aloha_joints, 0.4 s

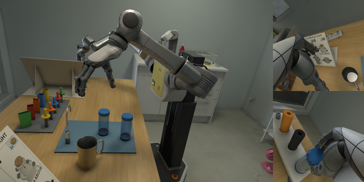R joints 110 78 -112 108 76 -86 116, 654 -457 170, 0 1 -100, 39 -92 0, 49, tips 13 18 134, 26 83 135, 7 83 135, -11 47 60. L joints 85 93 -52 93 81 -91 44, 607 568 366, 0 0 -100, -91 -42 0, 104, tips 9 10 133, 25 -112 135, 6 -113 135, -11 -113 131. Torso joints 625. Base. Camera 656 1140 601, -29 -88 -39, -96 27 10
[1.489, 1.623, -0.915, 1.619, 1.413, -1.588, 0.769, 1.00, 0.009, 0.010, 0.133, 0.025, -0.112, 0.135, 0.006, -0.113, 0.135, -0.011, -0.113, 0.131, 1.925, 1.370, -1.951, 1.878, 1.326, -1.494, 2.019, 0.47, 0.013, 0.018, 0.134, 0.026, 0.083, 0.135, 0.007, 0.083, 0.135, -0.011, 0.047, 0.060, 0.625, 0.000, 0.000, 0.000]

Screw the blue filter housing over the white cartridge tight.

[1.489, 1.623, -0.914, 1.619, 1.413, -1.589, 0.769, 1.00, 0.009, 0.010, 0.133, 0.025, -0.112, 0.135, 0.006, -0.113, 0.135, -0.011, -0.113, 0.131, 1.944, 1.231, -1.985, 1.714, 1.524, -1.670, 2.306, 0.32, 0.014, 0.035, 0.131, 0.025, 0.074, 0.134, 0.007, 0.075, 0.133, -0.011, 0.047, 0.060, 0.625, 0.000, 0.000, 0.000]
